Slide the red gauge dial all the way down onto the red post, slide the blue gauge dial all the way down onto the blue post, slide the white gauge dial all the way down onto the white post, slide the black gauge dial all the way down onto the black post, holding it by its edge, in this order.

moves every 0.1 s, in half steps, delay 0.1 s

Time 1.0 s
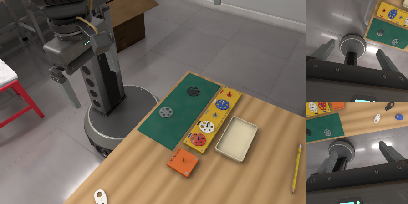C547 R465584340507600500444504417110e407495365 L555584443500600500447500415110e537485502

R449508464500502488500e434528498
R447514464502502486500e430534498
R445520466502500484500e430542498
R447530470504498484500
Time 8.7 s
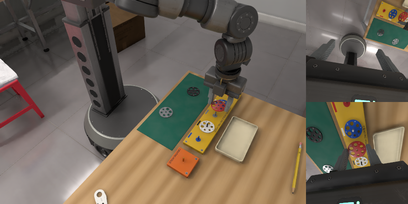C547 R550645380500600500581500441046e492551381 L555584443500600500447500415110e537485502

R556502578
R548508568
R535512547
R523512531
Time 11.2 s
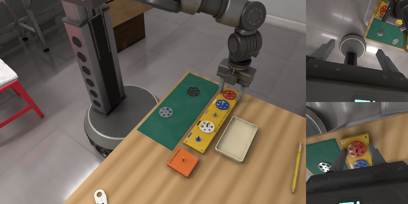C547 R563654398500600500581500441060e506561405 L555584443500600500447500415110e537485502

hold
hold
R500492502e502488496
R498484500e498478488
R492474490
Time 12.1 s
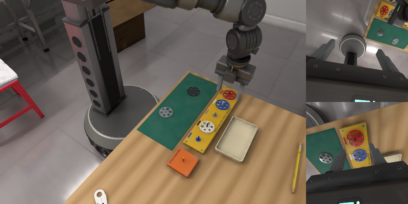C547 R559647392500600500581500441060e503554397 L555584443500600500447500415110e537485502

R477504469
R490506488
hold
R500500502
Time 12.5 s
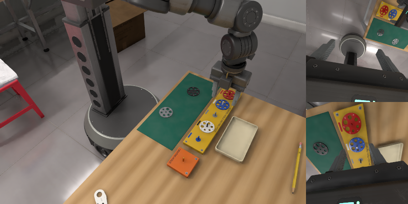C547 R555647386500600500581500441060e498553389 L555584443500600500447500415110e537485502

hold
R498502500
R500512498
R500522500
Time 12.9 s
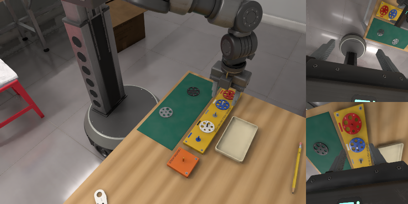C547 R555647386500600500581500441060e498553389 L555584443500600500447500415110e537485502

R500528502
R500526500
R500518500
R500510500
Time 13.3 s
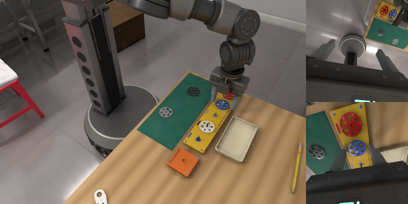C547 R555653386500600500581500441060e498557390 L555584443500600500447500415110e537485502

hold
hold
R500500500500500500477
hold
hold
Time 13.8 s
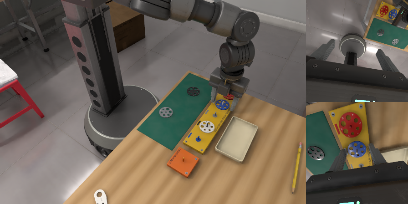C547 R555654386500600500581500441057e499558391 L555584443500600500447500415110e537485502

hold
hold
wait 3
R500492500
R500484500
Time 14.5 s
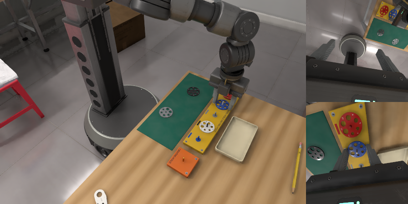C547 R555654386500600500581500441046e499558391 L555584443500600500447500415110e537485502

R500472500
R498466500
R494466492
R487474482
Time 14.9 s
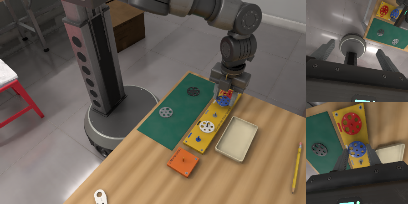C547 R554648386500600500581500441046e498554389 L555584443500600500447500415110e537485502

R471484461
R460496445
R450500430
R444500424
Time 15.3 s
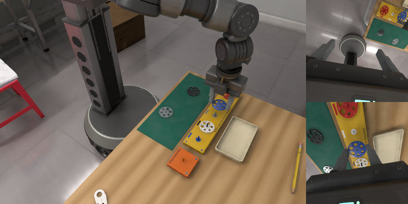C547 R548645377500600500581500441046e492551381 L555584443500600500447500415110e537485502

R440498420e448486446
R440500420e451484452
R446502428e455494461
R454506439
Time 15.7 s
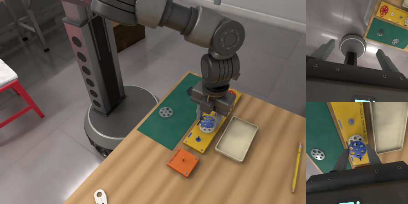C547 R535645360500600500581500441046e481549370 L555584443500600500447500415110e537485502

R467510455
R481512471
R492510488
R496508498
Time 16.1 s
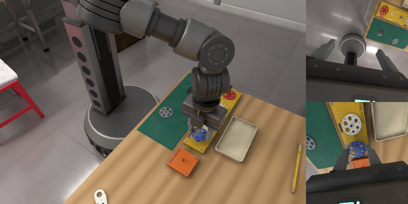C547 R529647351500600501581500441046e475550365 L555584443500600500447500415110e537485502

hold
hold
R500500500
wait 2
R500502502
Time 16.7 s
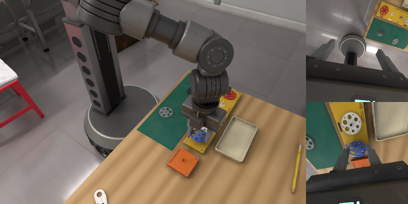C547 R529648351500600500581500441046e475551365 L555584443500600500447500415110e537485502

R500506502
R500508500
R500510500
R500510500
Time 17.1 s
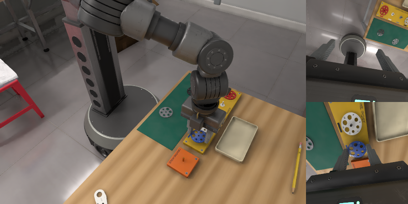C547 R529649351500600500581500441046e476551365 L555584443500600500447500415110e537485502

R500512500
R500510500
R500510500
R500510500
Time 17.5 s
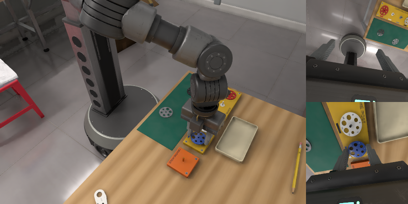C547 R529652351500600500581500441046e476553366 L555584443500600500447500415110e537485502

R500510500
R500506500
R500504500500500500514
hold
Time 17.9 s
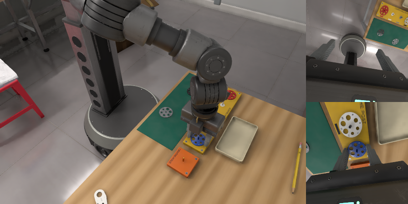C547 R529654351500600500581500441046e476555366 L555584443500600500447500415110e537485502

hold
R500500500
hold
hold
hold
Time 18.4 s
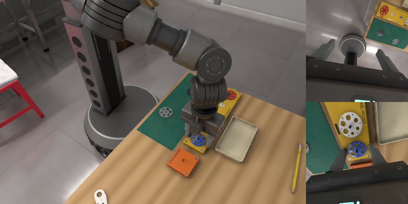C547 R529654351500600500581500441060e476555366 L555584443500600500447500415110e537485502

hold
R500492500
R500484502
R506474510
R515470522
R531470541
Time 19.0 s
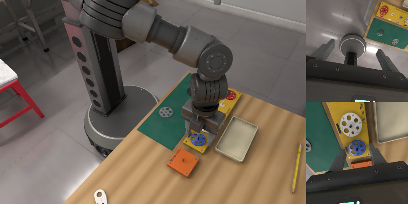C547 R529651352500600500581500441060e476553366 L555584443500600500447500415110e537485502

R540476555
R535490547
R521504531
R510508514
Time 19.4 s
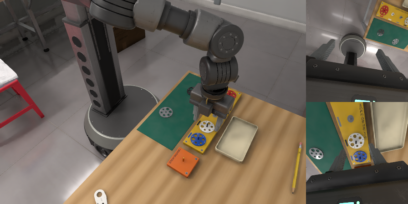C547 R536646361500600500581500441060e481550370 L555584443500600500447500415110e537485502

hold
hold
hold
R500510500
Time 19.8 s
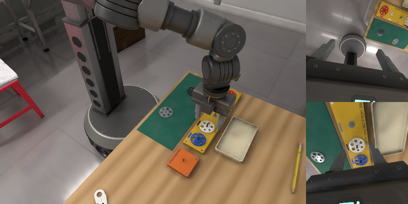C547 R537647363500600500581500441060e482551371 L555584443500600500447500415110e537485502

R500522500
R498528500
R498526500
R500518500
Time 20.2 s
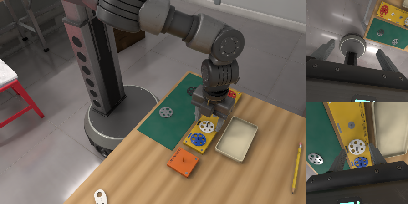C547 R537651363500600500581500441060e483554372 L555584443500600500447500415110e537485502

R502510500
hold
hold
R498500500500500500477
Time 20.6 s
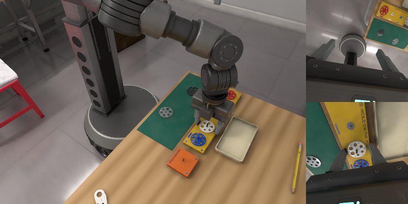C547 R538654363500600500581500441060e484556372 L555584443500600500447500415110e537485502

hold
hold
hold
hold
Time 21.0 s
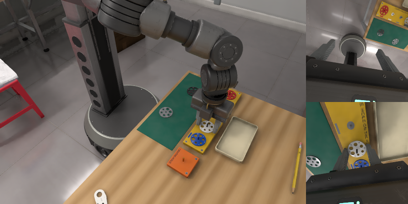C547 R537654363500600500581500441046e483556372 L555584443500600500447500415110e537485502

hold
R500492500
R500482500
R500472500e498474496
R502466502
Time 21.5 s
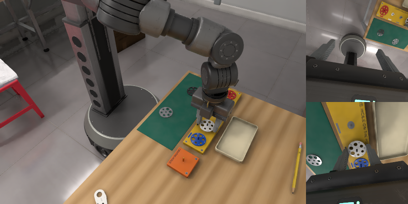C547 R537651363500600500581500441046e483555372 L555584443500600500447500415110e537485502

R506466508
R511472518
R523486535
R536496549
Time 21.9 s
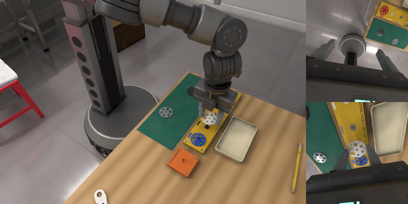C547 R539645366500600500581500441046e483550372 L555584443500600500447500415110e537485502

R546500563
R550500570
R546504565
R540506555
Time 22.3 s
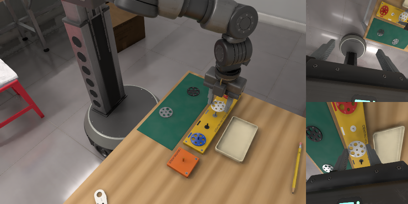C547 R549645379500600500581500441046e491551380 L555584443500600500447500415110e537485502

R529510539
R519512525
R508512512
R502508504
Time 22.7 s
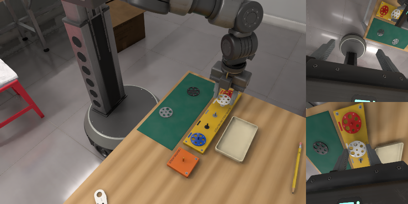C547 R555647386500600500581500441046e498554389 L555584443500600500447500415110e537485502

hold
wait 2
R500500498
hold
R500504498
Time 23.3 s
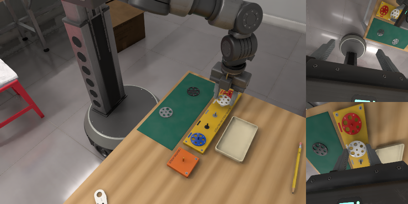C547 R555648386500600500581500441046e498554389 L555584443500600500447500415110e537485502

R500506500
R500510500
R500510500
R498510500
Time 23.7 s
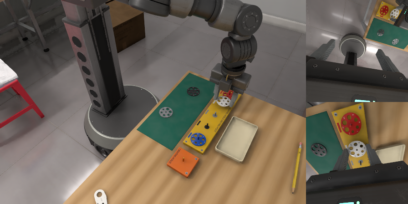C547 R555649386500600501581500441046e498555389 L555584443500600500447500415110e537485502

R500514500
R500514500
R500510500
R500508500
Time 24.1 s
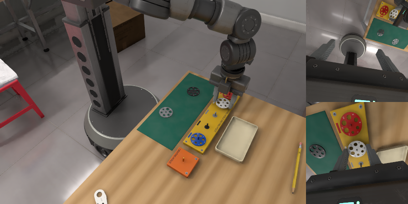C547 R555652386500600501581501441046e498557390 L555584443500600500447500415110e537485502

R500508500
R500508500
R500506500
R500502500500500500514
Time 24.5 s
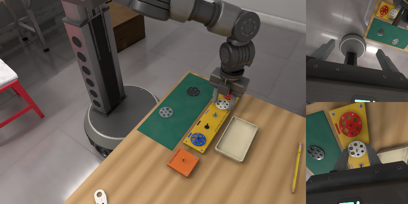C547 R555654386500600500581500441046e499558390 L555584443500600500447500415110e537485502

hold
hold
hold
hold
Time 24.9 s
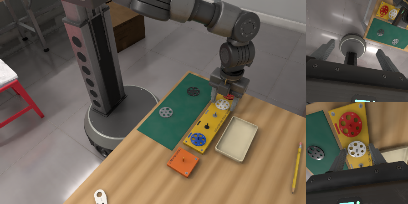C547 R555654386500600500581500441060e499559391 L555584443500600500447500415110e537485502

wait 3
R500492500
R498484502
R492474506
R484470513e487468476
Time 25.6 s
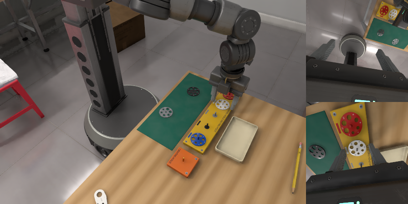C547 R554652387500600500581500441060e498557390 L555584443500600500447500415110e537485502

R467470529
R451476540
R440486552
R434498558500500500500
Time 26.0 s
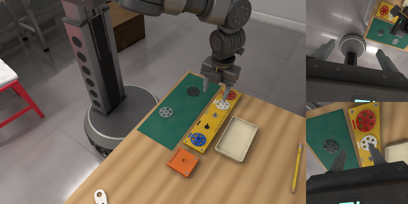C547 R546646393500600500581500441060e493551382 L555584443500600500447500415110e537485502

R436510554
R447516546e487508484
R463516535
R475514523
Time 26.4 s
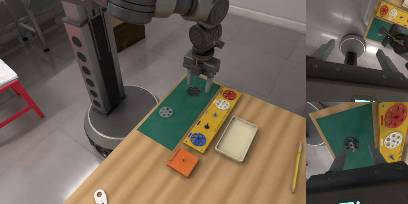C547 R533648405501600500581499441060e487552376 L555584443500600500447500415110e537485502

R488508510
hold
hold
hold
R500512502
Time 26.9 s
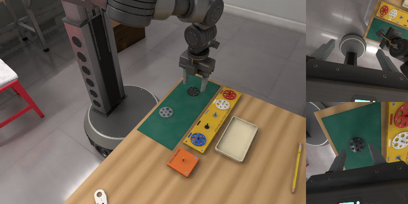C547 R532649406500600500581500441060e487553375 L555584443500600500447500415110e537485502

R500524502
R500528500
R500526500
R500520500
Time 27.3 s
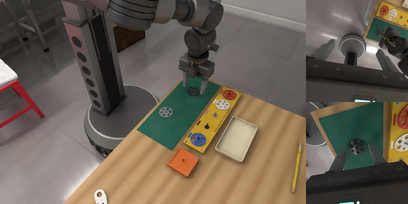C547 R532653406500600500581500441060e487556376 L555584443500600500447500415110e537485502

R500510500
hold
hold
R500500500500500500477
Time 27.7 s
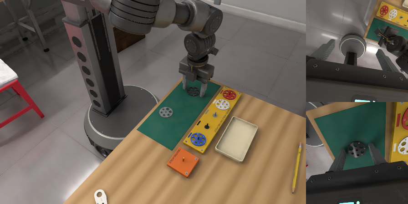C547 R532656406500600500581500441060e488558376 L555584443500600500447500415110e537485502

hold
hold
hold
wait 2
R500492500
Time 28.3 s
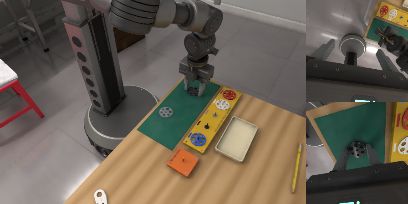C547 R532656406500600500581500441047e488558377 L555584443500600500447500415110e537485502

R500484500
R500472502
R500466500
R500464490
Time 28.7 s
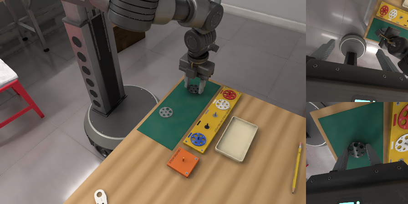C547 R532652406500600500581500441047e487556376 L555584443500600500447500415110e537485502

R501468476
R507474454
R510482432
R511490414e481482481
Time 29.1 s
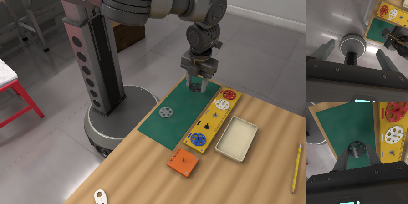C547 R533646399500600500581500441047e485551374 L555584443500600500447500415110e537485502

R513496404
R513498402
R513500404
R513504410
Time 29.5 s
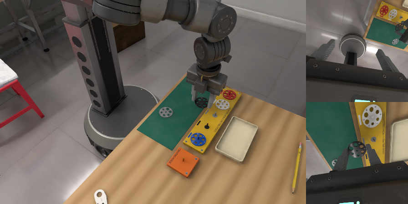C547 R535645379500600501581501441047e482549370 L555584443500600500447500415110e537485502

R510508422
R508510444
R503512466
R500510486
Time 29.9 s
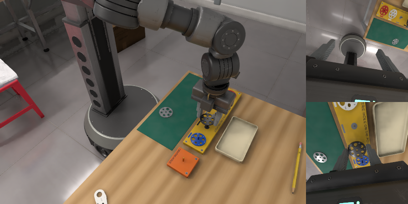C547 R537647364500600501581500441047e482551371 L555584443500600500447500415110e537485502

R500506496
hold
R500502502
hold
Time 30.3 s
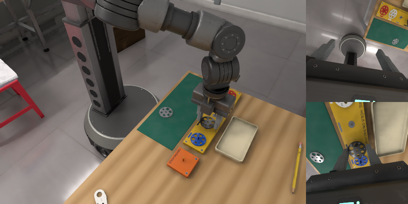C547 R537648363500600500581500441047e482552371 L555584443500600500447500415110e537485502

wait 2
R500502500
R500504500
R500508500
R500510500
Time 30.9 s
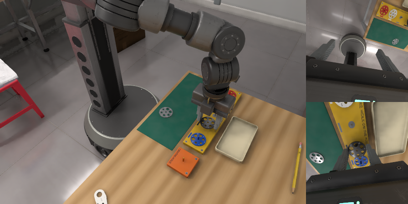C547 R537649363500600500581500441047e483553371 L555584443500600500447500415110e537485502

R500512500
R500512500
R500510500
R500510500
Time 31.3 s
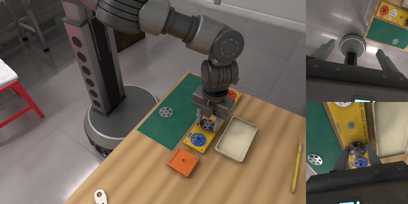C547 R538651363500600500581500441047e483554372 L555584443500600500447500415110e537485502

R500510500
R500510500
R500506500
R500504500500500500514
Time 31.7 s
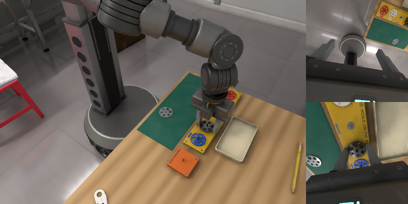C547 R538653363500600500581500441047e483556372 L555584443500600500447500415110e537485502

hold
hold
hold
hold
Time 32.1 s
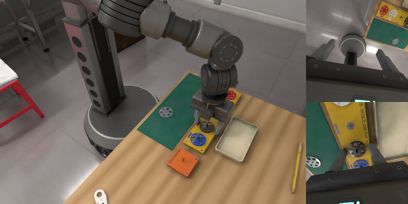C547 R538654363500600500581500441061e483556372 L555584443500600500447500415110e537485502

hold
R500492502
R500480502
R498462500
R492446500500500500522
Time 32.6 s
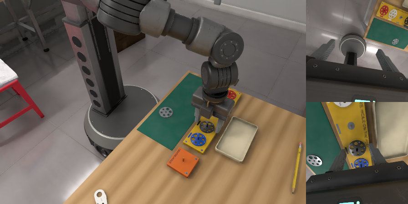C547 R538651363500600500581500441061e483555372 L555584443500600500447500415110e537485502

R482430501e475444477
R468422503500500500540
R450424506500500500538
R438434506500500500530
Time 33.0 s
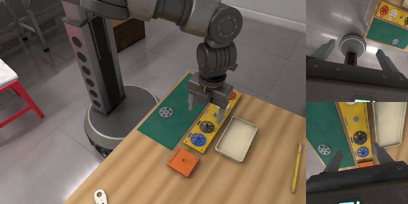C547 R533636364500600500581500441088e477544367 L555584443500600500447500415110e537485502

R444454504
R460472503
R482488503
R496498502
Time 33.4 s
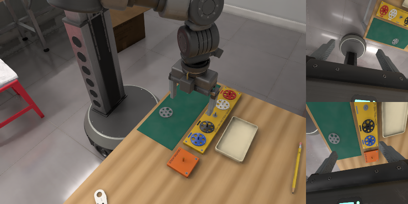C547 R522627364501600499581499441110e465537360 L555584443500600500447500415110e537485502

hold
hold
R498500500
hold
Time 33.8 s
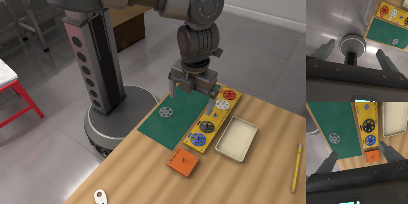C547 R522627365500600500581500441110e465537360 L555584443500600500447500415110e537485502

hold
hold
hold
hold
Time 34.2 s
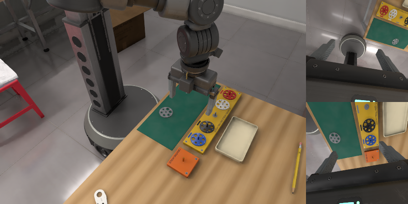C547 R522627365500600500581500441110e465537360 L555584443500600500447500415110e537485502

hold
hold
hold
hold
